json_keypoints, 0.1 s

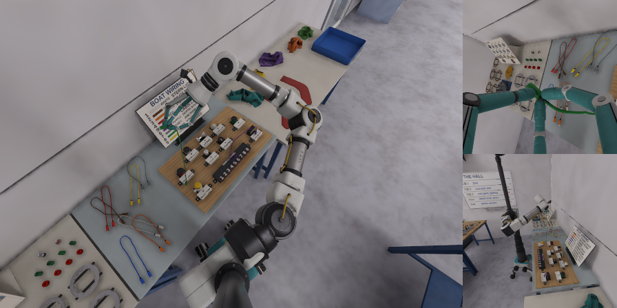R 499 -100 544, 13 81 -57, -9 -57 -82, 8, tips 0 -14 200, 9 4 199, -6 3 198. Base. Camera 32 -48 1100, 38 -27 -89, -59 -81 0
{"arm": {"points": [483.0, -197.1, 613.4, 500.0, -92.3, 555.7, 497.4, -108.0, 533.1], "thumb": [0.0, -13.7, 199.7], "index": [9.4, 3.7, 198.9], "middle": [-5.8, 3.5, 198.5]}, "base": [0.0, 0.0, 0.000]}

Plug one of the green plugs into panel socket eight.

{"arm": {"points": [484.6, -207.9, 614.1, 502.1, -105.4, 553.4, 500.1, -116.7, 537.1], "thumb": [0.0, -13.6, 199.7], "index": [1.4, 2.3, 197.1], "middle": [3.4, 1.6, 195.3]}, "base": [0.0, -0.1, 0.000]}
